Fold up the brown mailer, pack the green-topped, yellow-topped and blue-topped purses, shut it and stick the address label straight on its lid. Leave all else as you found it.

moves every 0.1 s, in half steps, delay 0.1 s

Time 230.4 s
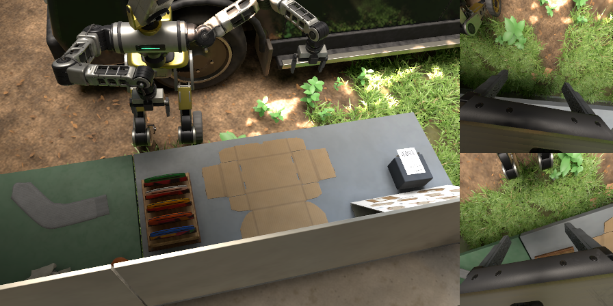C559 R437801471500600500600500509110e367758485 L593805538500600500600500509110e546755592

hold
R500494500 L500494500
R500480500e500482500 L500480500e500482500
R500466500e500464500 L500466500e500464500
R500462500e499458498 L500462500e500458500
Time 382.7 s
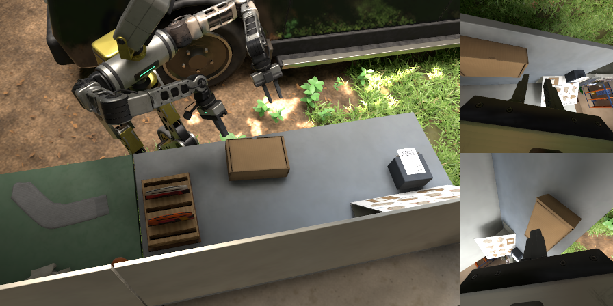C559 R508792445548574454446567552000e423736430 L557795489543571445590472534031e525765591

B500500483
B500500472
L499500498 B500500462
R499500498 L497500497 B500500452
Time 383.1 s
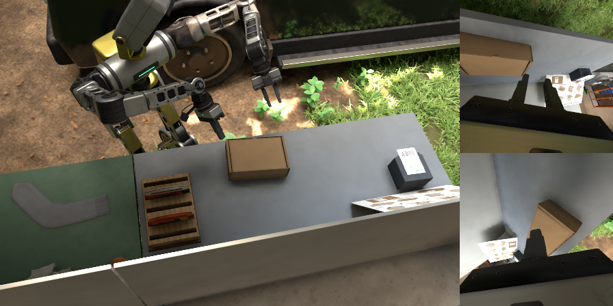C559 R504792441546574452449567554000e418736430 L555795483540571443591472529031e527765585

B500500444
L500500497 B500500437
B500500431
B500500426
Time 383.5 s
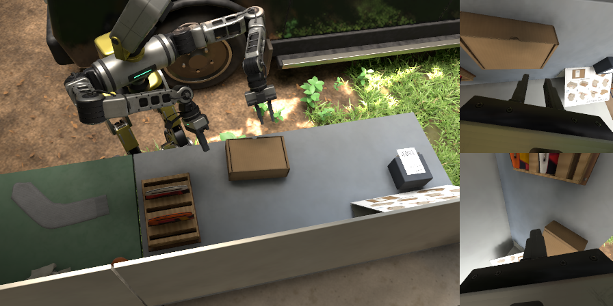C559 R486792425536574444460567563000e397736431 L544795456529571436595472512031e538765558

R499500498 B500500422
B500500421
L497500500 B500500421
B500500422
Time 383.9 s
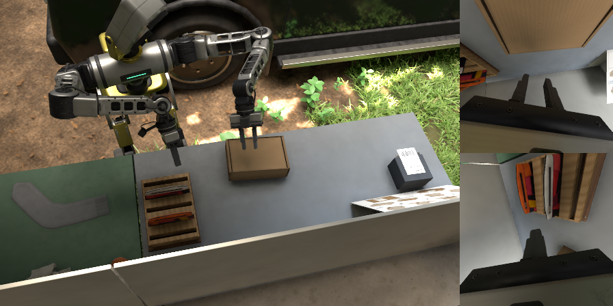C559 R460792410522574437476567570000e375736437 L524795426513571431595472489031e542765528

B500500424
B500500428
B500500434
L503500500 B500500441
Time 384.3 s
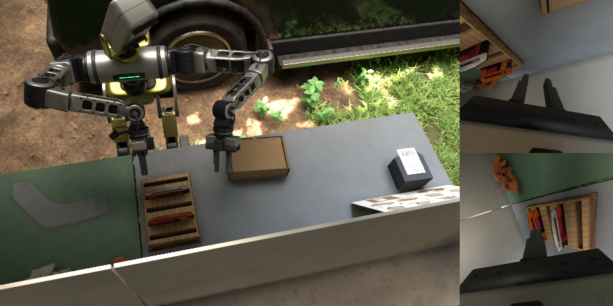C559 R433792402507574434492567574000e356736447 L499795404497571430590472468031e539764499

R501500502 B500500449
B500500458
L501500502 B500500468
B500500478
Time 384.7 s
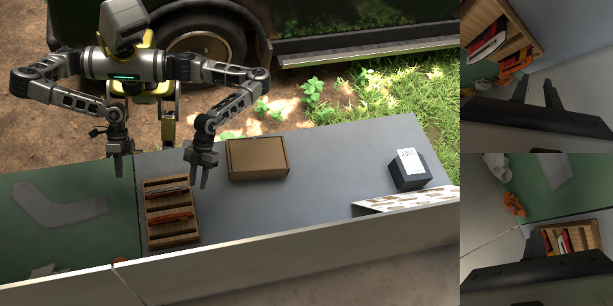C559 R415792400498574433503567574000e347736455 L480795392487571431585472455031e535765483

R503500500 B500500489
L503500500 B499500495
B496500493
L501498502 B491500484
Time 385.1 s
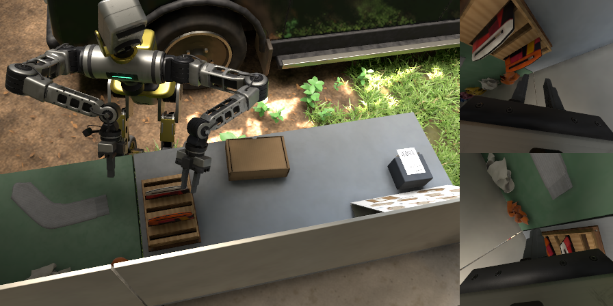C559 R411792401495574433506567574000e345736456 L476795390485571432583472452031e534765480

R500500500 B486500475
R498500501 L498498501 B482501466
L497500500 B478501459
B474501452
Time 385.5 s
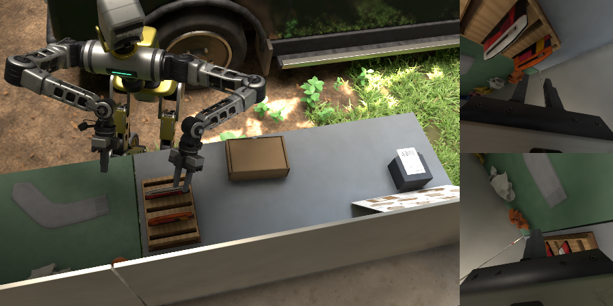C559 R403792406491574434511567574000e341736466 L467794392480571433580472447031e531765477

B470501445
R498498501 B467502439
B465502434
L498500501 B462503429
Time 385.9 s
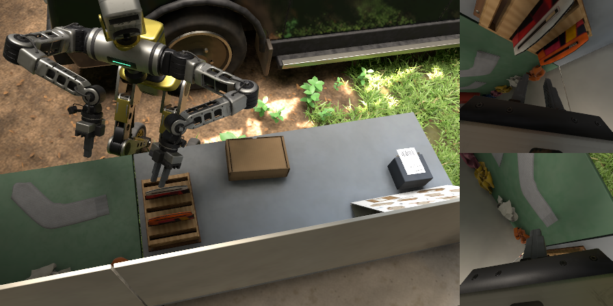C559 R385792422480574436523567571000e334736491 L447795397469571437570472434031e523765471

B460503425
R500500500 B458503422
B457503419
B456503418
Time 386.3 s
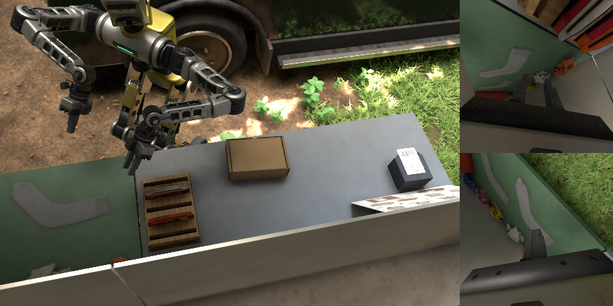C559 R363792451465574443540567563000e332736536 L417795412455571447551472419031e508765463

B456503417
R500500500501502502500 B456504418
L499500498 B457504419
R502500499500500500500 B458503421
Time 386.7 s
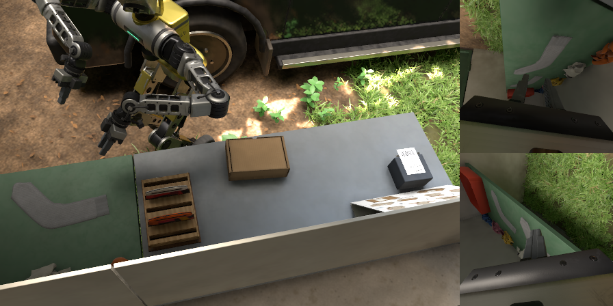C559 R350792484451574454554567551000e342736574 L392795433443571460529472409031e493765460

R500500500 L500500500 B459503424
B461502427
B464502432
B466502437
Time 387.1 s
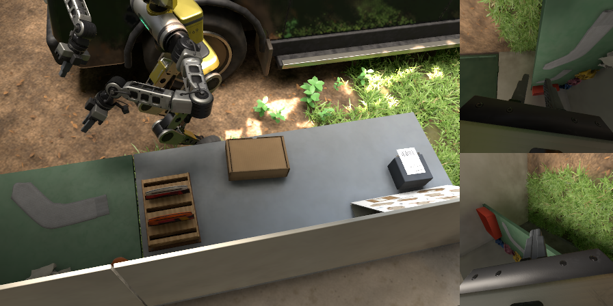C559 R346792513443574465563567539000e353736599 L376795454436571472510472405031e483765460

B469502443
R502500499 L502500499 B473501449
L502500499 B477501456
B481501464
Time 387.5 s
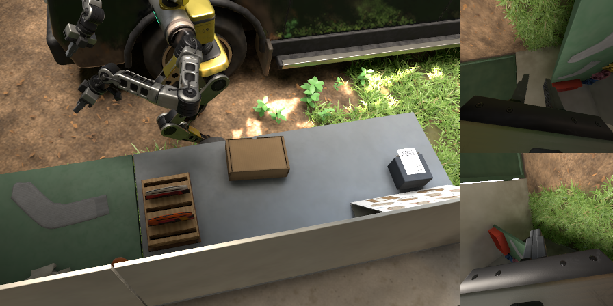C559 R347792541437574476570567526000e372736625 L366795477432571485492472404031e470765462

R502500499 B485501472
R500500497 L500500497 B489500480
R500500500 L500500500 B501501503
B509504521
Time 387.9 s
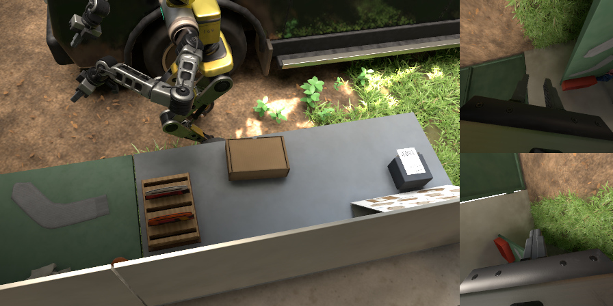C559 R349792551436574481571567521000e378736631 L363794486431571490485472405031e467765463

B511505525
R499502498
hold
hold
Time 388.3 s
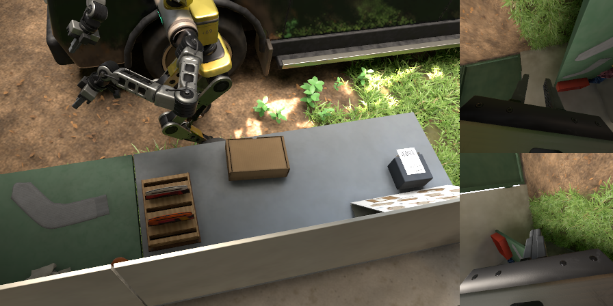C559 R349792542437574478570567525000e373736624 L366795478431571487490472404031e471765461

hold
L499502498
hold
hold
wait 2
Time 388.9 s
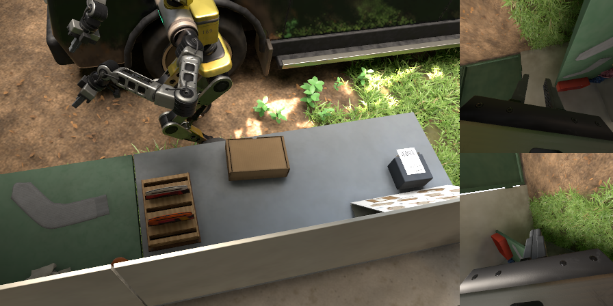C559 R349792543437574478570567524000e374736625 L366795479431571487489472405031e471765461

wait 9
B501500502
B503500505
B504500508
B505500508
B500500500
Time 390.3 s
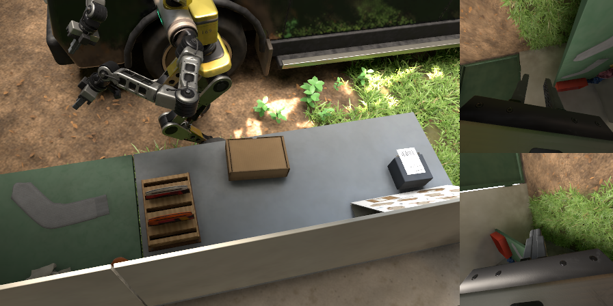C559 R348792540437574477570567526000e372736623 L366795477431571486491472404031e472765461

B498500500
B498500511
B500500526
L500502497 B500500539
